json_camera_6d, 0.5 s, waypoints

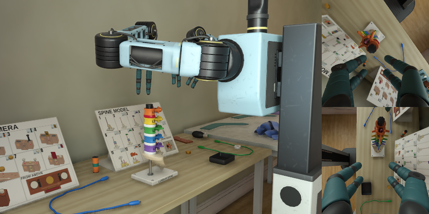R 96 -101 1314, -26 95 -15, -74 -9 67, 57, tips 19 -37 131, 19 37 131, -19 37 131, -19 -37 131. L -67 -65 1183, -4 98 17, 6 18 -98, 37, tips 19 27 131, 19 -27 131, -19 -27 131, -19 27 131. Base. Camera 466, -1 -99 -15
{"right": {"position": [0.096, -0.101, 1.314], "rotation": [-0.622, -0.286, -0.729, -0.740, -0.092, 0.667], "gripper": 0.057, "thumb": [0.019, -0.037, 0.131], "index": [0.019, 0.037, 0.131], "middle": [-0.019, 0.037, 0.131], "ring": [-0.019, -0.037, 0.131]}, "left": {"position": [-0.067, -0.065, 1.183], "rotation": [0.997, 0.032, 0.067, 0.060, 0.176, -0.983], "gripper": 0.037, "thumb": [0.019, 0.027, 0.131], "index": [0.019, -0.027, 0.131], "middle": [-0.019, -0.027, 0.131], "ring": [-0.019, 0.027, 0.131]}, "base": [0.000, 0.000, 0.000]}

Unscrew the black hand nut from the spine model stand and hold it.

{"right": {"position": [0.095, -0.098, 1.314], "rotation": [-0.622, -0.280, -0.731, -0.741, -0.090, 0.665], "gripper": 0.058, "thumb": [0.019, -0.037, 0.130], "index": [0.019, 0.037, 0.131], "middle": [-0.019, 0.037, 0.131], "ring": [-0.019, -0.037, 0.131]}, "left": {"position": [-0.064, -0.056, 1.198], "rotation": [0.997, 0.075, 0.018, 0.007, 0.143, -0.990], "gripper": 0.038, "thumb": [0.019, 0.027, 0.131], "index": [0.019, -0.027, 0.131], "middle": [-0.019, -0.027, 0.131], "ring": [-0.019, 0.027, 0.131]}, "base": [0.000, 0.000, 0.000]}
